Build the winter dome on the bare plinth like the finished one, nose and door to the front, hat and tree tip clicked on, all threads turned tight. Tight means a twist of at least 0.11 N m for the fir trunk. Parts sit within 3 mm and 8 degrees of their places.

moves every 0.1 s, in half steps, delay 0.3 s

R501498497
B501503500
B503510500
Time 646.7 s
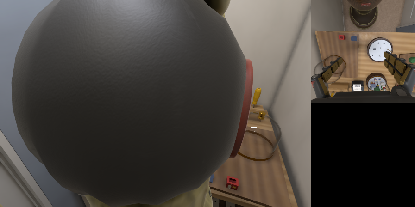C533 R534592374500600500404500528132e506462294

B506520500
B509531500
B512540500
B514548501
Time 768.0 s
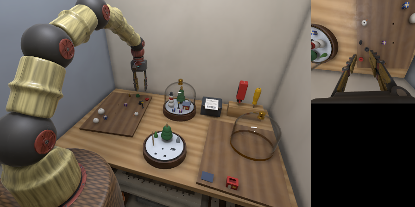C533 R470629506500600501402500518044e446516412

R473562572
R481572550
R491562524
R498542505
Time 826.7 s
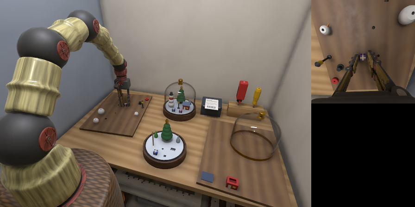C533 R444657499500600500403500524031e433523416

hold
hold
hold
hold
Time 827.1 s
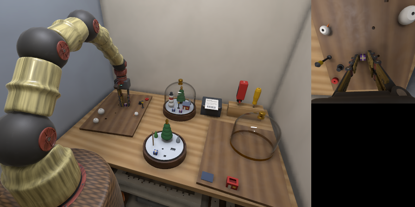C533 R444657498500600500403500524031e433523416

hold
hold
hold
R501498497500500500495
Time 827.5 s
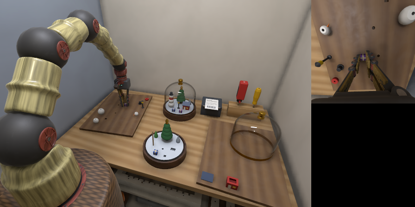C533 R444657498500600500403500524017e433523416

hold
hold
hold
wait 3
R501480497501500502490
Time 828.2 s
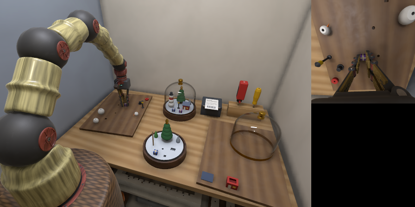C533 R444657498500600499403500524017e433523416

R503460497
R509432485502500499500
R517416466
R531416442
R541430422498502501500
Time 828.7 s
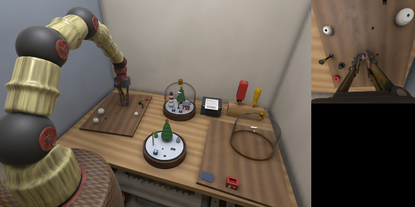C533 R444652498500600500403500524017e433521415

R547448410
R550460407498504501500
R550470402
R551474400497502499500
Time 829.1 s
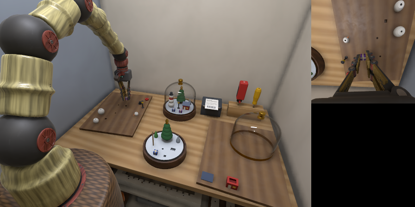C533 R452635483500600501403500525017e437501400

R553476399497502499500
R553476399498504501500
R553478399
R553478399497502499500
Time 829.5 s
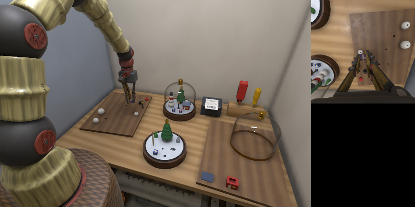C533 R461630465500600501404500527017e440493390

R553478399497502499500
R551476400
R551478400497504499500
R553478399
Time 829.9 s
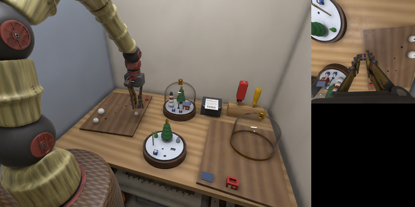C533 R474625441500600501404499529017e445482373

R553478399
R553478399499502498500
R551478400499504498500
R551478400
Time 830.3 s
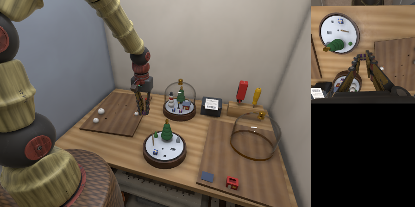C533 R483622422500600501405499531017e446478362

R552476402497502499500
R552478402497502499500
R549482405497502499500
R544490414497502499500
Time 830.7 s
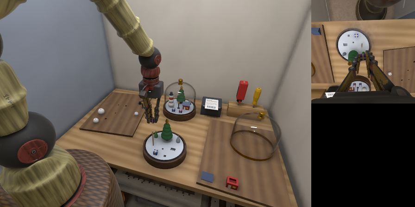C533 R496617399500600501405499533017e447472346

R529508443497502499500
R514522472
R503518492
hold
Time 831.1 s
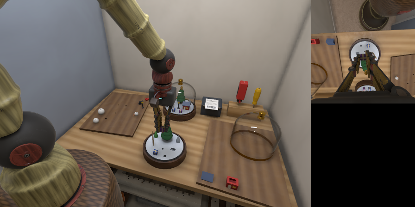C533 R505616382499600501406499534017e448471339

hold
hold
hold
hold
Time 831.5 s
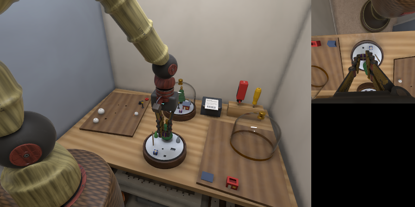C533 R505619381500600500406500534017e450472340

R500498500
hold
hold
hold
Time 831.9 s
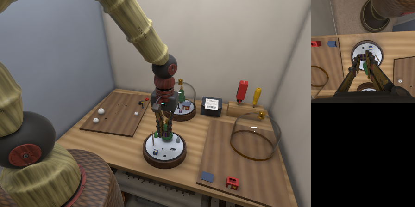C533 R505619381500600500406500534017e450472340

hold
R497514497
R497532497
R497558497
R497574497
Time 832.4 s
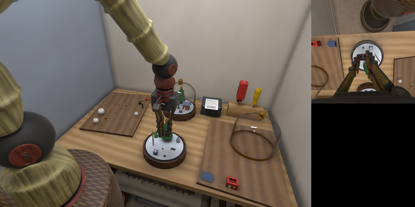C533 R505620381500600500406500534017e450472341

R497584497
R497580497
R497562497
R497542497
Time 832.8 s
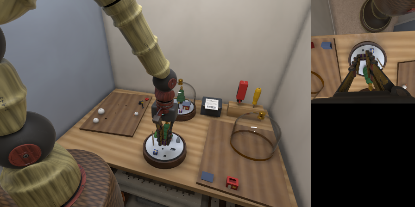C533 R505633381500600500406500534017e457477345

R497518499
hold
R497496499
hold
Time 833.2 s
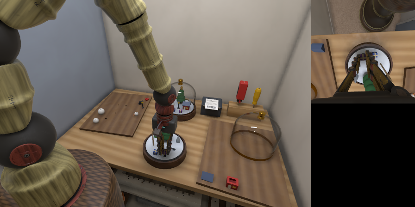C533 R505646381500600500406500534017e465484351

hold
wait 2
R497496499
hold
hold
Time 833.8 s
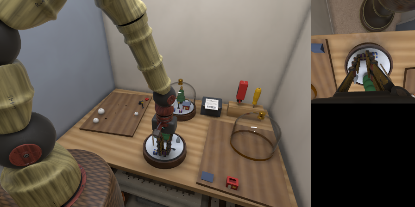C533 R505646381500600500406500534017e465485352

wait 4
R497496499
R497498499
R498504501
R500510500
R499512498
R497512497
R497512497
R497510499
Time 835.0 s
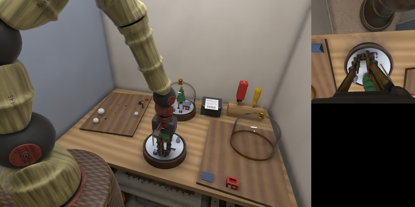C533 R505647381500600500406500534017e467486353

hold
R497498499
hold
hold
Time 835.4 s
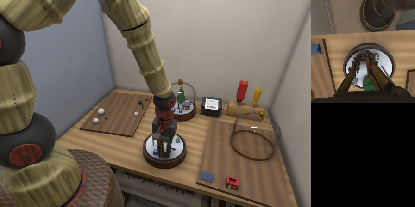C533 R505650381500600500406500534017e468488354

R497498499500502500510
R497498499500502500508
R497498499500500500500
hold
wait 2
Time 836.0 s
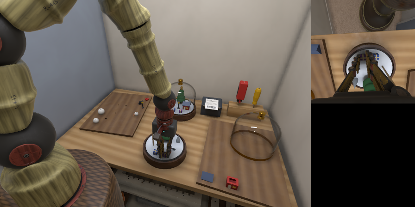C533 R505650381500600500406500535020e468488354

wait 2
R497480499
R497460499
R499434498
R496414500
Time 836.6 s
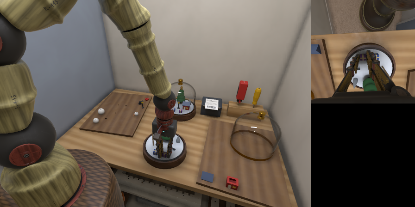C533 R505650381500600500406500535025e467487353

R488402512
R472404526500500500530
R452424548
R434450563
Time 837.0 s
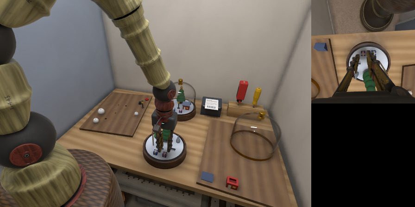C533 R505635381500600500406500535025e457478347

R426474573
R422490575
R421500578
R420504576
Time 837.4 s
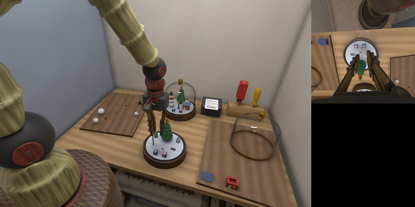C533 R494622392501600500406501535027e446472346

R420508576
R420510576
R420510576
R423510577
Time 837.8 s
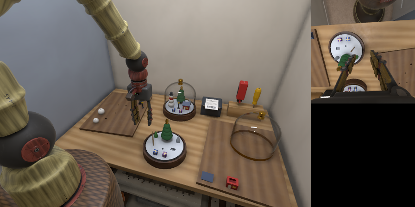C533 R479622407501600499406501535055e442473351

R422510575
R422510575
R423510577
R423510577
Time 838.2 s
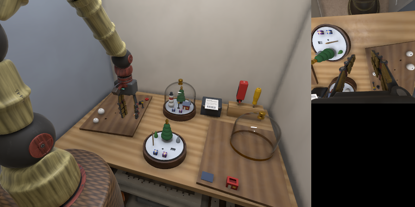C533 R463624423501600499406501535055e437476361

R422512575501500502500
R422512575
R423510577
R423510577
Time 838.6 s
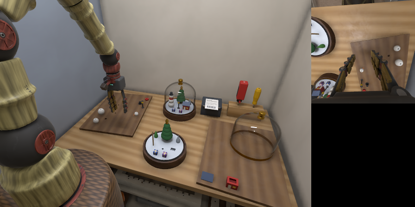C533 R444627441501600499406501535055e430481374

R424512574
R424514574
R424520574
R429532570
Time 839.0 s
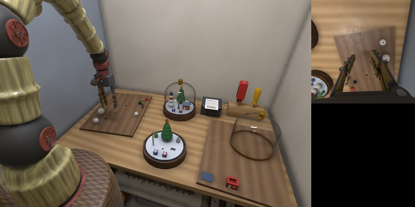C533 R427630458501600499406501535055e423488386

R442550557
R458562543
R477558522
R492542506
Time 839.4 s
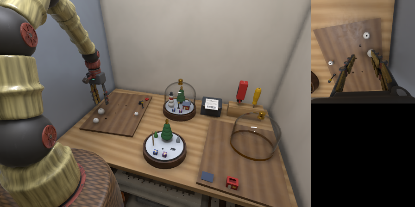C533 R413634472501600499406501535055e417495395

R498520496
hold
hold
R502496499
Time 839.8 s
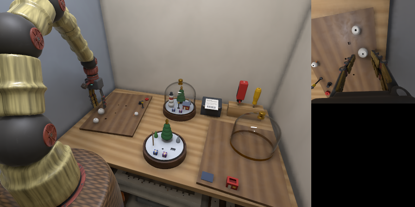C533 R407647478500600499406501535055e414505403

hold
hold
R503496497
R505496496
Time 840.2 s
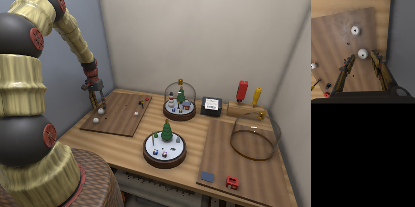C533 R407647478500600500406500535055e414505403

hold
hold
hold
R501508497
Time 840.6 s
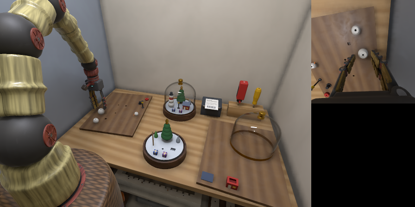C533 R407647478500600500406500535055e414505403

R501518497
R503530497
R503534497
R502530495
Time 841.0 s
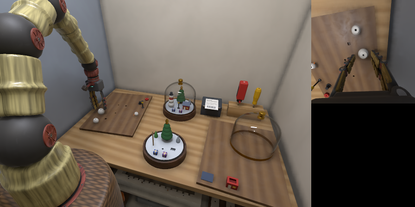C533 R407648478500600500406500535055e414505403

R501518497
R501508497
hold
hold
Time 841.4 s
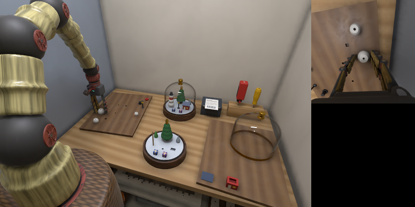C533 R408655478500600500406500535055e414509406

R501496497500500500481
R501496497
hold
hold
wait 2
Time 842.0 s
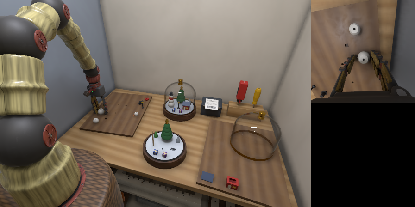C533 R408656478500600499406500535055e414510406

hold
hold
hold
R501496497500500500497
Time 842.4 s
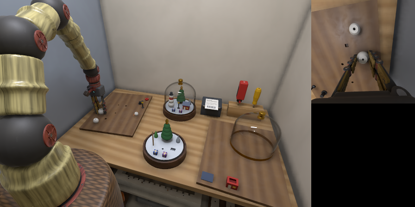C533 R408656478500600499406500535038e414510406

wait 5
R503480497502500499490
R505462496502500499490
R515438484501500502490
R530426469
R549424453
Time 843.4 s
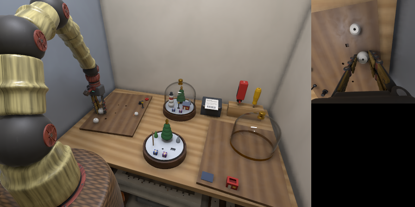C533 R408653478501600500406500535037e414508405

R561434441
R570450433
R573460429
R577468428
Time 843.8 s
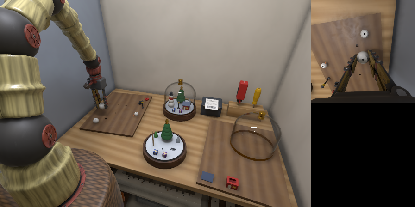C533 R417638469499600501406499535037e419495394

R578472425
R580476424
R578476425
R578474425
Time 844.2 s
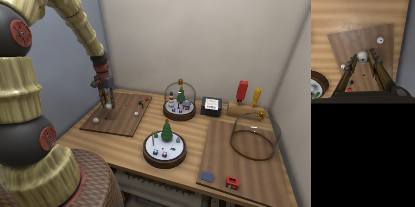C533 R431632456499600501406499535037e425488385

R578476425
R580476424
R580476424
R580476424
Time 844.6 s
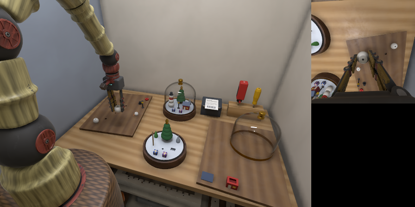C533 R449627438499600501406499535037e434479370

R578476425
R578476425
R581476426
R580476424
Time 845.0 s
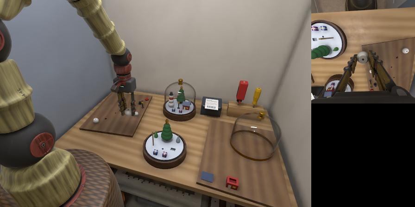C533 R466622422499600501406499535037e439475359

R578476425
R573482429
R566490437
R543508459
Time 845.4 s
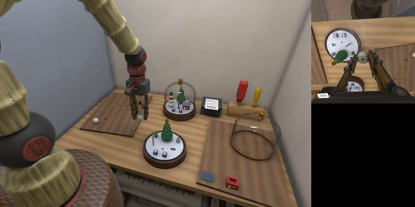C533 R481618409499600501406499535037e442472351

R520520480
R505518496
hold
hold
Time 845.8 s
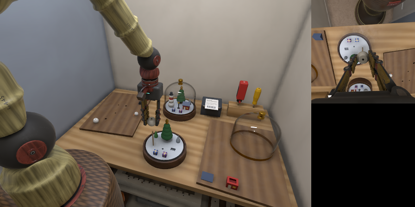C533 R492618398499600500406499535037e445471346

R498496496
hold
hold
R497498499
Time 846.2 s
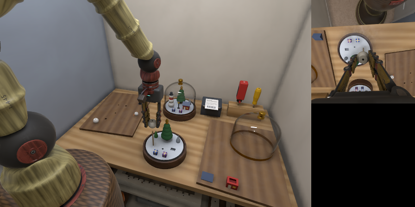C533 R493620398500600500406500535037e446472347

hold
hold
hold
hold
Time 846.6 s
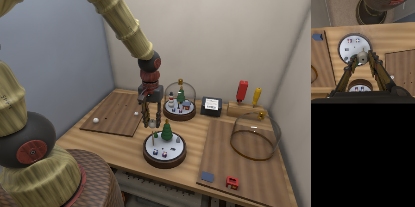C533 R492620398500600500406500535037e446472347

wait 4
R497512497
R497526497
R497530499
R497524499
R498522496
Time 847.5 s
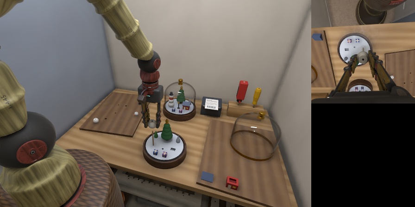C533 R492622398500600500406500535037e448474349

R498522496
R499530498
R497542499
R497552499
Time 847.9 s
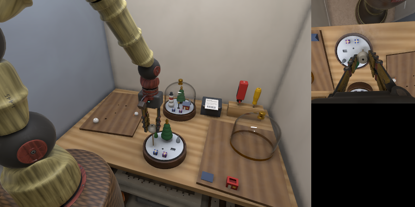C533 R492628398500600500406500535037e450476352

R498558496
R498558496
R497552497
R497538497
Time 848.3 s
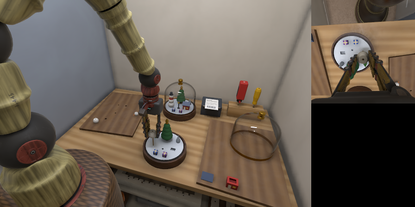C533 R492638398500600499406500535037e456482358

R497524497
R497510497
hold
hold
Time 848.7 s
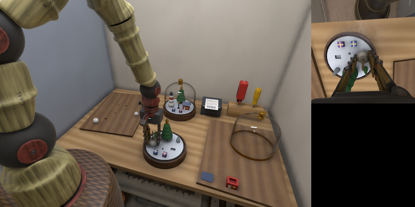C533 R492649398500600500406500535037e460488363

R497498497500500500512
hold
hold
hold
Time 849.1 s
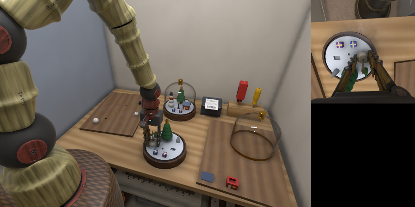C533 R492650398500600500406500535037e460488363

R500496500
hold
hold
hold
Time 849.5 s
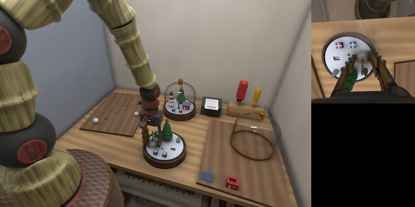C533 R492650398500600500406500535049e460488363

R499480498
R499458498
R499430498
R496410500
R481400511
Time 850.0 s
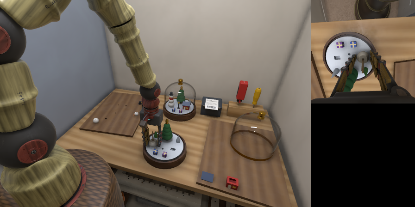C533 R492646398500600500406500535049e458485361

R461406525498500501497
R438428542
R418454553
R407478560
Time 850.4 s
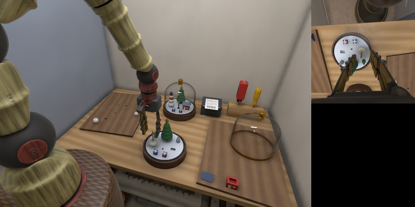C533 R488627400501600500406501535049e447475351

R406490563
R405500561
R405506561
R404510559
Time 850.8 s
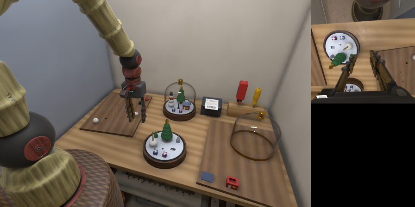C533 R470621413501600499406501535046e438472353

R405512561
R405510561
R405510561
R404512559
